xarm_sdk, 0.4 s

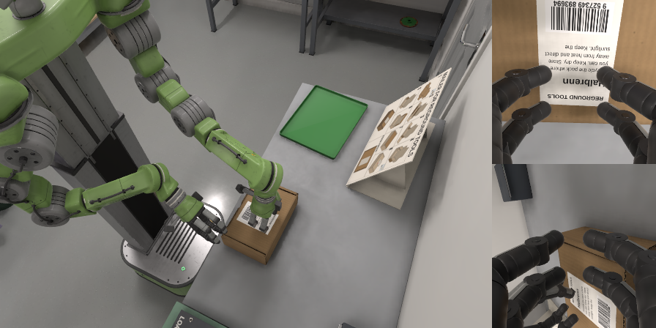R 444 -108 935, 79 -12 -60, -59 10 -80, 15, tips 18 -16 147, 18 16 147, -18 16 146, -18 -16 146. L 542 13 905, -5 0 -100, 4 100 0, 37, tips 19 26 147, 18 -27 147, -18 -29 147, -18 30 148. Base. Camera 769 -392 1900, -31 47 -83, 90 44 -9
right.set_servo_cartesian([443.8, -107.7, 934.8, -126.6, 0.2, -98.9])
right.set_gripper_position(103)
right.move_thumb(18.5, -15.7, 146.7)
right.move_index(18.4, 15.6, 146.7)
right.move_middle(-18.4, 15.7, 146.2)
right.move_ring(-18.4, -16.1, 146.2)
left.set_servo_cartesian([541.8, 12.9, 904.9, -179.8, -2.7, 177.7])
left.set_gripper_position(252)
left.move_thumb(18.9, 26.4, 146.9)
left.move_index(18.4, -26.9, 146.6)
left.move_middle(-18.4, -28.9, 147.3)
left.move_ring(-18.4, 30.3, 148.3)
base.move(0.0, 0.0, 0.0)

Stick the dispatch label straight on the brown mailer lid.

right.set_servo_cartesian([498.5, -172.0, 946.4, -133.3, 0.0, -95.2])
right.set_gripper_position(338)
right.move_thumb(18.5, -35.8, 146.7)
right.move_index(18.4, 35.2, 146.7)
right.move_middle(-18.4, 35.2, 147.2)
right.move_ring(-18.4, -35.5, 147.2)
left.set_servo_cartesian([500.1, 15.6, 906.9, -180.0, 0.5, 177.7])
left.set_gripper_position(253)
left.move_thumb(18.8, 26.9, 147.3)
left.move_index(18.4, -27.0, 146.6)
left.move_middle(-18.4, -27.3, 146.6)
left.move_ring(-18.4, 26.3, 146.3)
base.move(-0.1, 0.1, 0.0)
